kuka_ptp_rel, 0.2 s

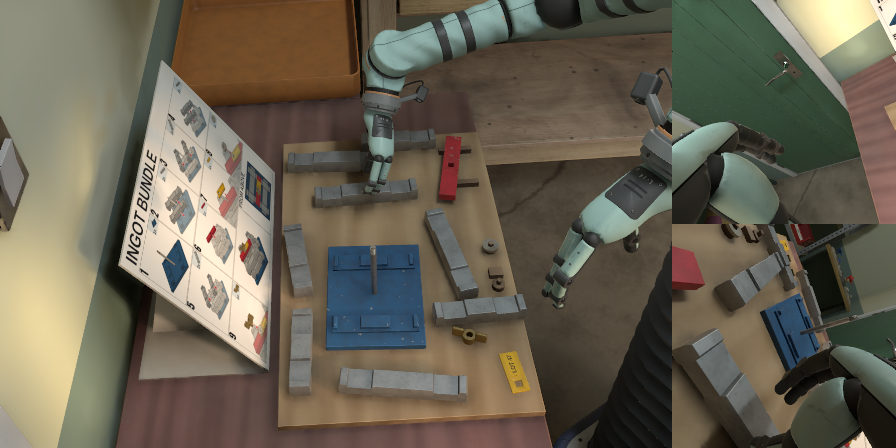R joints -1 56 3 67 122 -71 -87, 378 -550 61, 32 -12 -94, 47 88 5, 42, tips 13 12 104, 18 66 105, 3 67 105. L joints 119 35 -94 99 105 -85 118, 468 -35 403, 0 0 -100, -100 0 0, 81, tips 13 10 103, 18 -89 104, 3 -90 105. Torso joints 353. Base. Camera 885 228 962, -33 -59 -74, -84 54 -5

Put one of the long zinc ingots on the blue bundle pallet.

R: PTP_REL {A1 1.07, A2 -1.38, A3 -0.33, A4 -2.41, A5 -0.46, A6 -0.08, A7 -1.89}
R: GRIP(42.2)
